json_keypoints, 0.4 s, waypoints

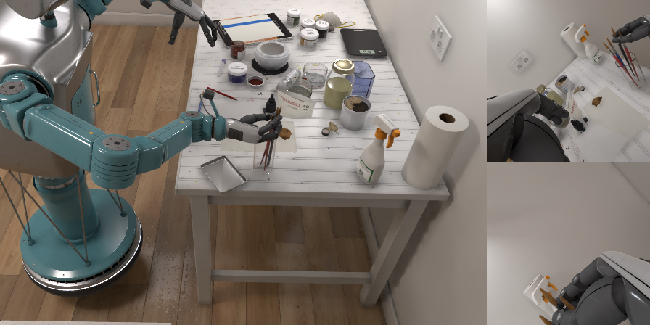R 721 -154 221, 82 57 -1, 57 -82 -2, 2, tips 15 35 124, 22 51 126, 4 53 125. L 483 90 304, 0 0 -100, -100 0 0, 96, tips 15 12 123, 21 -106 124, 4 -106 125. Camera 608 -1049 950, 3 71 -71, 100 0 3
{"right": {"points": [622.2, -222.8, 222.3, 714.2, -144.9, 221.1, 726.8, -162.9, 220.5], "thumb": [15.2, 35.1, 124.0], "index": [21.7, 51.3, 125.7], "middle": [4.0, 52.9, 124.6]}, "left": {"points": [482.9, 89.9, 423.9, 424.8, 89.9, 304.0, 540.8, 89.9, 303.9], "thumb": [15.2, 12.0, 123.1], "index": [21.2, -105.7, 124.2], "middle": [4.1, -106.2, 125.3]}}

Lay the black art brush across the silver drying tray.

{"right": {"points": [630.7, -233.0, 370.1, 723.3, -156.0, 368.8, 734.8, -172.4, 368.4], "thumb": [16.0, 41.4, 122.3], "index": [20.3, 47.7, 124.3], "middle": [4.1, 52.3, 124.3]}, "left": {"points": [482.9, 90.0, 423.9, 424.8, 90.0, 304.0, 540.8, 90.0, 303.9]}}
